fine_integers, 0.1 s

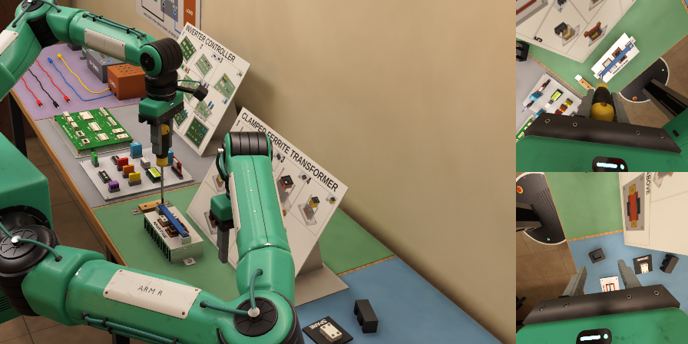R 438 -313 181, 0 1 -100, 99 -16 -1, 60. L 500 57 224, 0 0 -100, -91 -42 0, 31. Camera -213 -1099 922, 57 66 -49, 77 -63 6
43759,-31330,18122,-23791,-20312,-101,6020,50036,5703,22354,26468,-16895,-34,3136

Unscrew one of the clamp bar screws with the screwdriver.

43760,-31326,18107,-23789,-20312,-88,6020,49970,5690,22332,21023,-23261,-35,0
